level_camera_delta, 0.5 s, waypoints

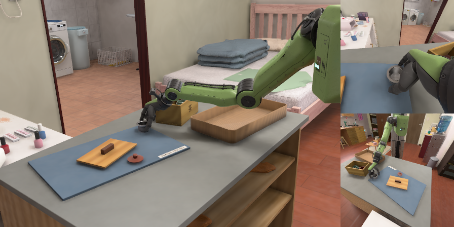R -138 572 1402, -44 88 -17, -35 1 94, 45, tips 15 6 124, 15 88 125, 6 43 74, -10 41 66. Base. Camera 608, -2 35 94, 100 5 0

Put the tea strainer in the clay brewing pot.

R500500502500500500499t500502500i500498500m500500499r500500499 B500500500
